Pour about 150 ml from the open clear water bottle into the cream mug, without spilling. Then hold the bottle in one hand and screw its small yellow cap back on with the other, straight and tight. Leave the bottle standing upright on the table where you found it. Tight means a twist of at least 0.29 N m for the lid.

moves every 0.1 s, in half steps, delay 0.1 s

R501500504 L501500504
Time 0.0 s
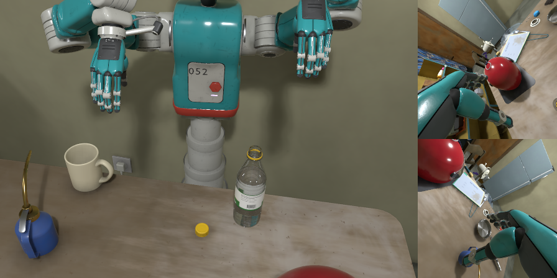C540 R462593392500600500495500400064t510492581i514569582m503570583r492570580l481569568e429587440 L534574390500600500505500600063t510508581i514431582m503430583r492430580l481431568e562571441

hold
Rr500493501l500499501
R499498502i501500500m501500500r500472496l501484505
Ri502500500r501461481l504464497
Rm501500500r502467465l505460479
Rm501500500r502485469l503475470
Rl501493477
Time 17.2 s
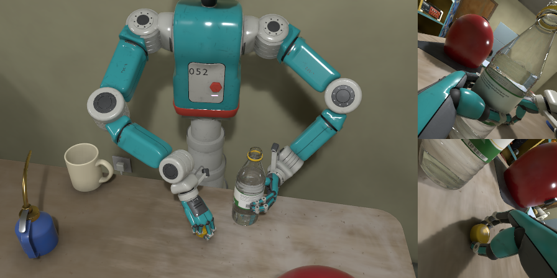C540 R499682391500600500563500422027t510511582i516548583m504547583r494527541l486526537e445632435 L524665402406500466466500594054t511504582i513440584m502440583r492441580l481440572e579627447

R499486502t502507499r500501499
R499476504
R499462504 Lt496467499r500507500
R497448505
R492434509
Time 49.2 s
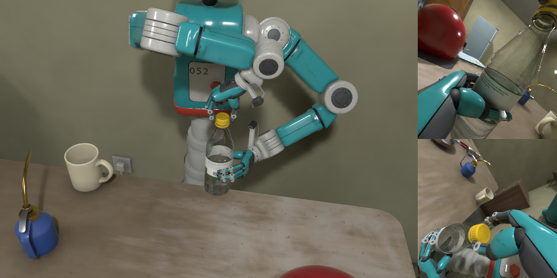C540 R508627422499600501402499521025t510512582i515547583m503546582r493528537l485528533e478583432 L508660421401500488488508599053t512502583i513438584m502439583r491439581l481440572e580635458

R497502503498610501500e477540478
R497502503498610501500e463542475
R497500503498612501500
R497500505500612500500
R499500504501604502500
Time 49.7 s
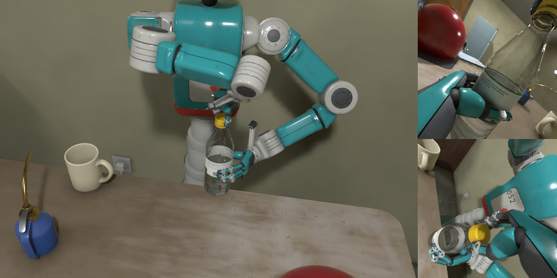C540 R508627422500600500469500595025t510512582i515547583m503546582r493528537l485528533e471590428 L507660421401500488488508599053t512502583i513438584m502439583r491439581l481440572e580635458

R499500502501566502500 L499498502
R499500502500524500500
hold
Rt501522493m501491497
hold
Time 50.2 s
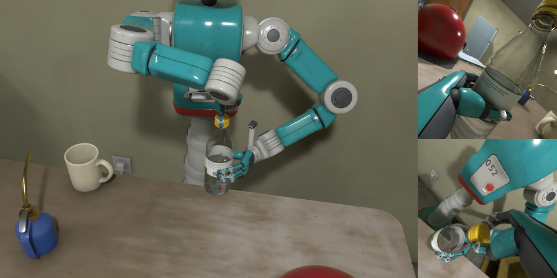C540 R508627422500600501519499598025t510512582i515547583m503546582r493528537l485528533e462590427 L508660421401500488488508599053t512502583i513438584m502439583r491439581l481440572e580635458

R495500504500508500500t502527491i499486496m500488496
R497500503500540500500t504538480i498480492m499481491r500500501
R497500503498572501500t506540477i497478491m499479490
R495500506498586501500t507540476i497477490m499478489
R496500507500588500500i495477490
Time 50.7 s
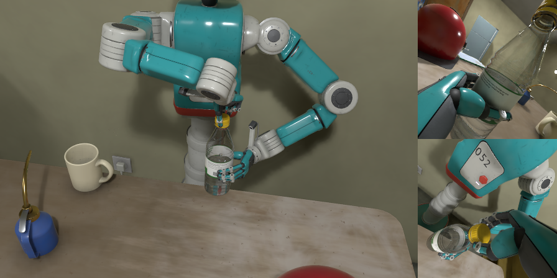C540 R508627422499600500545500589023t508513582i518547583m504547583r493528537l485528533e456589428 L508660421401500488488508599053t512502583i513438584m502439583r491439581l481440572e580635458

R498498507500588500500m499477488r500500499
R498498507500580500500
R499498504500550500500t510540475
hold
hold
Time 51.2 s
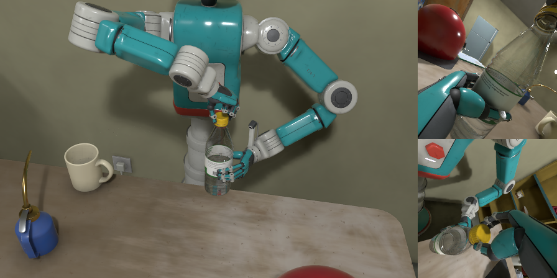C540 R508627423499600501592501539023t506513582i516546583m505547583r493528537l485528533e445582433 L507660421401500488488508599053t511502583i514438584m502439583r492439581l482440572e580635458

R499500502
hold
R497498503500510500500t511540475m499478489
R499498504500544500500
R501500504500564500500
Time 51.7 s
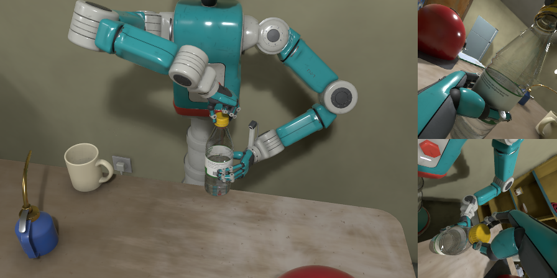C540 R508627423499600501594501535023t508513582i516546583m504546583r493528537l485528533e444581434 L508660421401500488488508599053t511502583i514438584m502439583r492439581l482439572e580635458

R499498504499544498500
hold
hold
hold
R499500502500522500500
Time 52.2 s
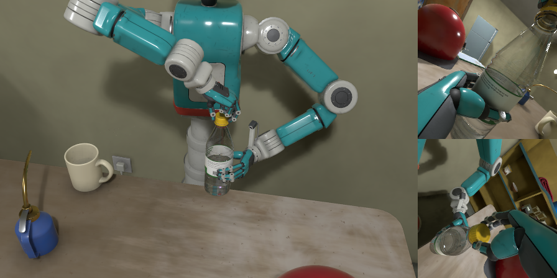C540 R508627423500600501600500506023t508513582i517546583m502545583r493528537l485528533e444575438 L508660421401500488488508599054t511502583i514438584m502439583r492439581l482439571e580635458

R499500504500540500500
R499498504498532501500i496476489m501479489
Rt514540474
hold
hold
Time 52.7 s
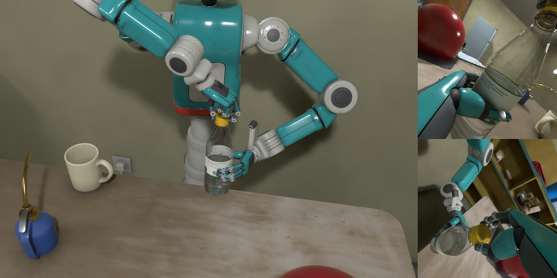C540 R508627423499600500599501487022t504514581i517545583m504546583r493528537l485528533e446569442 L508660421401500488488508599054t511502583i514438584m502439583r492439581l482439572e580635458

hold
R501498504501522502500t516541473m499478488
R501498504501540502500e544452535
R501498502500532500500
R498500501
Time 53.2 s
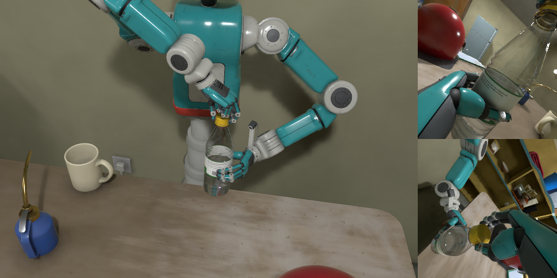C540 R508627423499600501596501473022t503514581i518545583m505547583r493528537l485528533e450564446 L507660421401500488488508599054t511502583i514438584m502439583r492439581l482439572e580635458

hold
hold
Rt518540474m498477488
Rt520537479i495481491
hold
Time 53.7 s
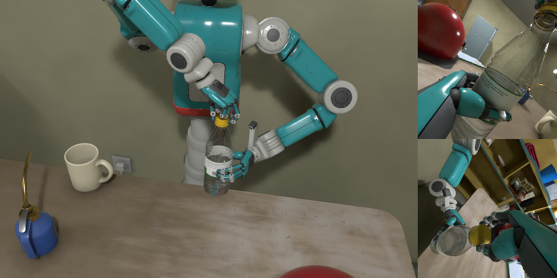C540 R508627422499600501595501468021t501514581i518544582m505547583r493528537l485528533e452562447 L507660421401500489489508599054t512502583i514438584m502439583r492439581l482440572e580635458

hold
hold
Rt520537479
hold
hold
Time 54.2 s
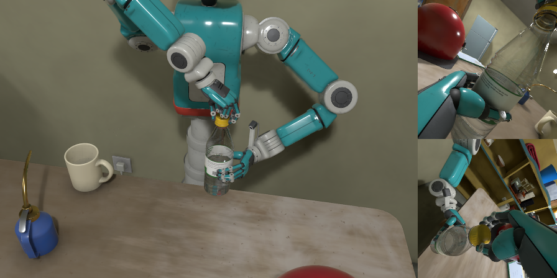C540 R508627423499600501595501468022t502514581i518544582m505546583r493528537l485528533e452562447 L507660421401500489489508599054t511502583i514438584m502439583r492439581l482440572e580635458

hold
R499498502500504500500
hold
hold
hold
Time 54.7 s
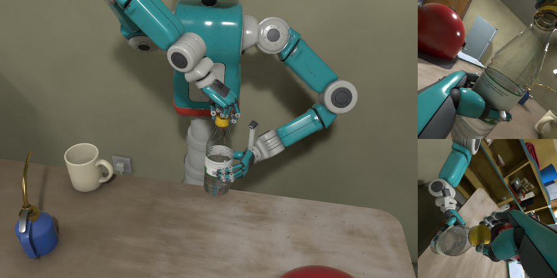C540 R509627423499600501595501468022t502514581i518544582m505546583r493528537l485528533e452562447 L507660421401500489489508599054t512502583i514438584m502439583r492439581l482440572e580635458

hold
hold
hold
hold
R497500503500500500500t516525492i496488496m498485494
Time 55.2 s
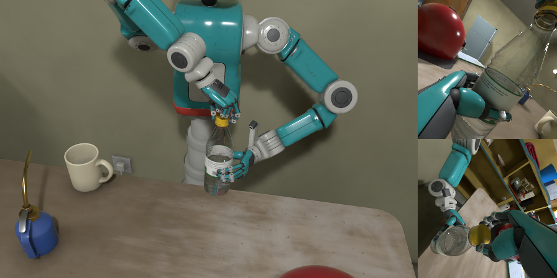C540 R509627423499600501595501468022t502514581i518544582m505546583r493528537l485528533e452562447 L507660421401500489489508599054t512502583i514438584m502439583r492439581l482440572e580635458

Rt503504500i499498500m500497500
Rt500498500i500502500m500502500
Rt501497500i501504500m501503500
Rt503493499i500508499m500507499r500500501l500500501
Rt507486500i499517500m499515499l501498502
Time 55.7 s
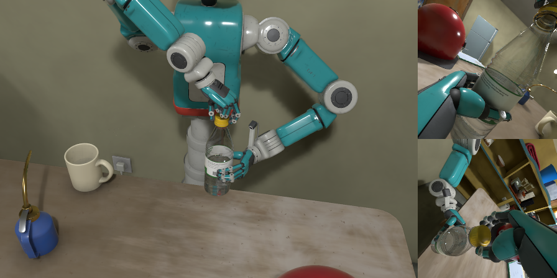C540 R508627423499600501595501468027t500510581i518546583m506549583r493528537l485528533e452562447 L507660421401500488488508599053t512502583i514438584m502439583r492439581l482440572e580635458

Rt506490500i498513500m499510499r500499504l500499502
R499498502t505496501i498507500r500499502l500499503
Rt503501501m499500500r500498503
Rr500499502
Rr500499502
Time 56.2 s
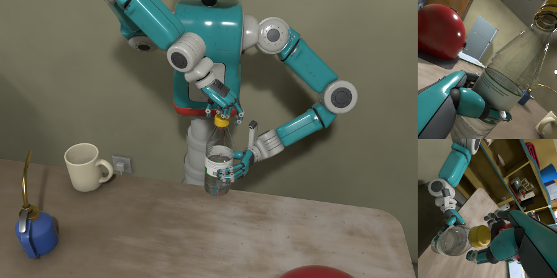C540 R508627423499600501595501468051t508500582i516561583m505561582r493527540l485526537e452562447 L508660421401500488488508599053t512502583i514438584m502439583r492439581l482440572e580635458

Rt501501500l501500501
R499496502r500500501
R499490502r500500501
R497480503l500500501e494496508
R494466502498496501500e487496512
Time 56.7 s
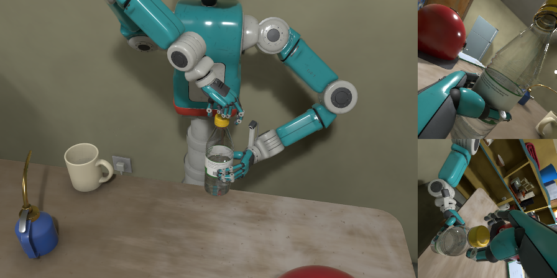C540 R509626423499600501595501468050t510501582i516561583m504561583r493526543l486526538e452562447 L508660421401500488488508599053t512502583i514438584m502439583r492439581l482440572e580635458

R489456499498490501500r500501501e473504506 L502496499
R480454496500482500500l500500501e457516496 L506494492500496500500
R470456492502474499500e452526487 L516492478499492498500
R464458492500466500500e454534485 L536492460499486498500
R462460491500464500500e459536483 L550496445499480498500
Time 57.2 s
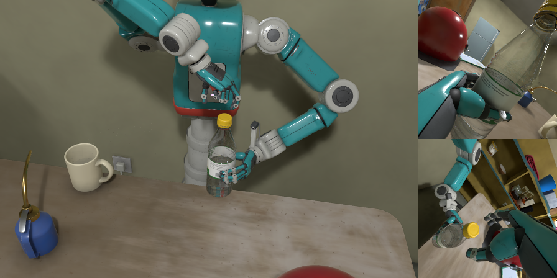C540 R505616421499600501598501480050t510501582i516561583m504561583r493527544l486526539e444564448 L510659419401500485485508598053t512502583i514438584m502439583r492439581l482440572e581634458

R464462490500466500500 L556500437499478498500
R469468493500470500500 L551504441500480500500
R476476497500478500500 L539512457500484500500
R485484500500488500500 L522516477500490500500
R492494502 L508516491
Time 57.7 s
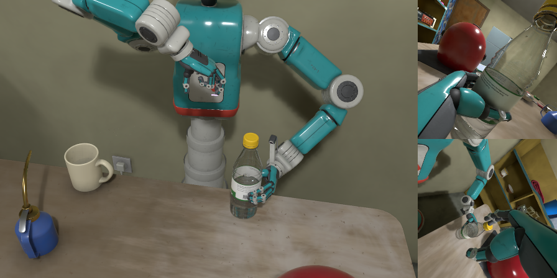C540 R496607418499600500600501509050t510501582i516561583m504561583r493527544l486526539e436570446 L523661403405501468468509594053t512502583i514438584m502439583r492439581l482440572e582631457

R497498503500498500500 L500514500
L499510502
hold
hold
hold
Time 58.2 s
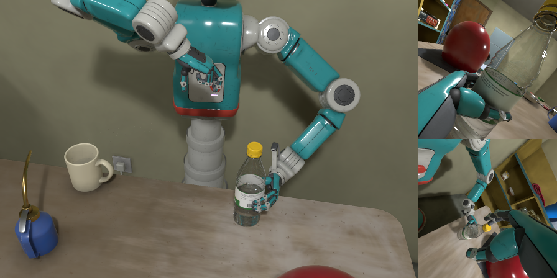C540 R496606418499600500599501511050t510501582i516561583m504561583r493527544l486526539e436571446 L524664402406501466467509594053t512502583i514438584m502439583r492439581l482440572e580633456

hold
hold
L496498501
L494498502
hold
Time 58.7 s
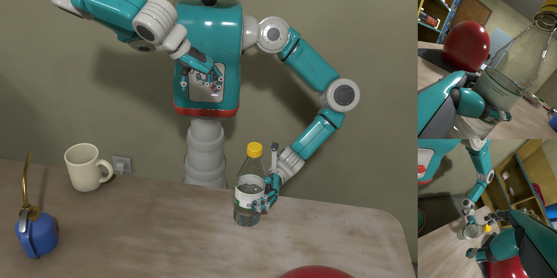C540 R496606418499600500599501511050t510501582i516561583m504561583r493527544l486526539e436571446 L524664402406501466467509594053t512502583i514438584m502439583r492439581l482440572e580633456

hold
hold
hold
Li500515500r500503500l500502501
Lt500478501i500507501m500505499r500498499l500497499
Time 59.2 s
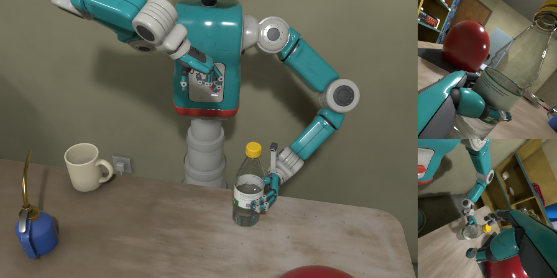C540 R496606418499600500599501511050t510501582i516561583m504561583r493527544l486526539e436571446 L524664402406501466467509594053t512502583i514438584m502439583r492439581l482440572e580634456

L499498502t498499500i500493498m500492498r500490498l500489494
Lt498513495i501485494m501485495r500486496l498486491
Lt498516493i501486493m501484494r500485495l499488492
Lt499514493i501490494r500491496l500493495
Lt501506497m500496499l501496496
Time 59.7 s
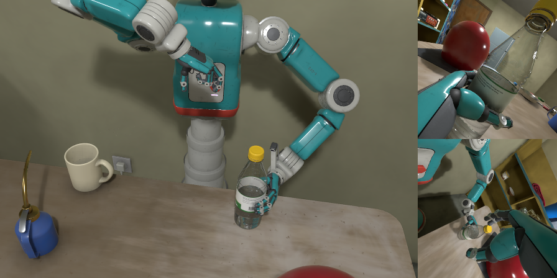C540 R496606418499600500599501511050t510501582i516561583m504561583r493527544l486526539e436571446 L524664402406501466467509594063t509511579i514424578m503425579r491425577l481427565e580634456

R499500502 Li500499500
Li500501501l500499499
hold
hold
hold
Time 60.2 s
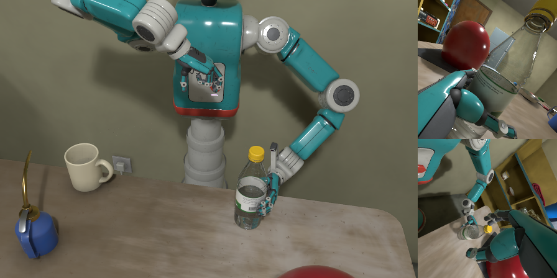C540 R496606418499600500599501511050t510501582i516561583m504561583r493527544l486526539e436571446 L524664402406501466467509594063t510517576i514421576m503421578r491421575l482424562e580634456

L501500502
L506498505
L515496508
L529494512
L541492517
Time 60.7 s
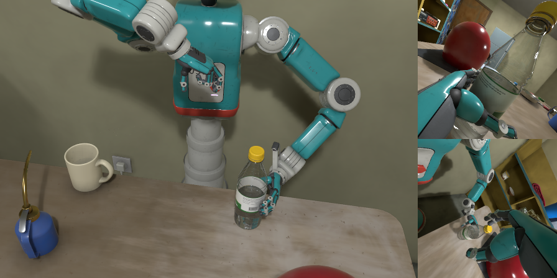C540 R496606418499600500599501511050t510501582i516561583m504561583r493527544l486526539e436571446 L525664402406501466467509594063t510517576i514421577m503421578r491421575l482424562e581633457

L550484521
L555474523
L557458523
L555450523
L543456518
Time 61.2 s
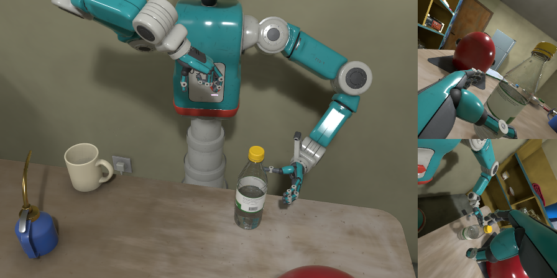C540 R496606418499600500599501511050t510501582i516561583m504561583r493527544l486526539e436571446 L539658407406501466467508594063t510517576i514421577m503421578r491421575l482424562e588623463

L526470511
L510484505
L503494503
hold
hold
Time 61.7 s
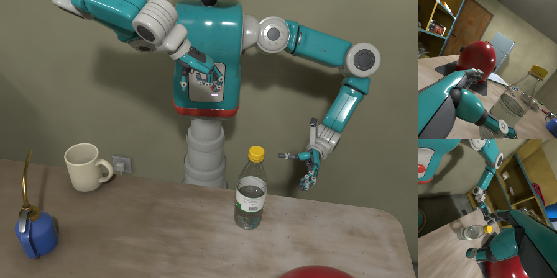C540 R496606418499600500599501511050t510501582i516561583m504561583r493527544l486526539e436571446 L546652409406501466467509594063t510517576i514421577m503421578r491421575l482424562e591616467

hold
hold
hold
hold
hold
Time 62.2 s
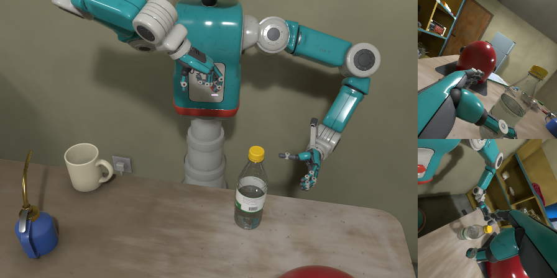C540 R496606418499600500599501511050t510501582i516561583m504561583r493527544l486526539e436571446 L546652410406501466467509594063t510517576i514421577m503421578r491421575l482424562e591616467

hold
hold
hold
hold
hold
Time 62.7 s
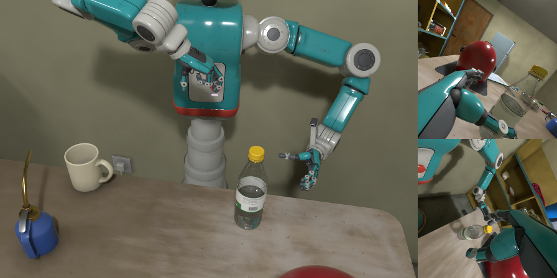C540 R496606418499600500599501511050t510501582i516561583m504561583r493527544l486526539e436571446 L546652410406501466467509594063t510517576i514421577m503421578r491421575l482424562e591616467

hold
hold
hold
hold
hold
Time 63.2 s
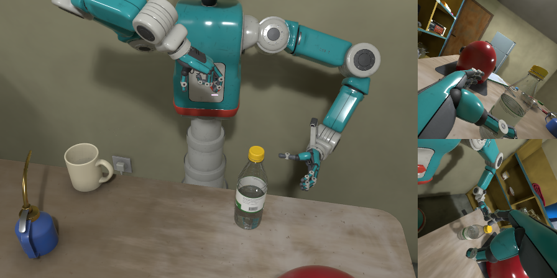C540 R496606418499600500599501511050t510501582i516561583m504561583r493527544l486526539e436571446 L546652410406501466467509594063t510517576i514421577m503421578r491421575l482424562e591616467

done
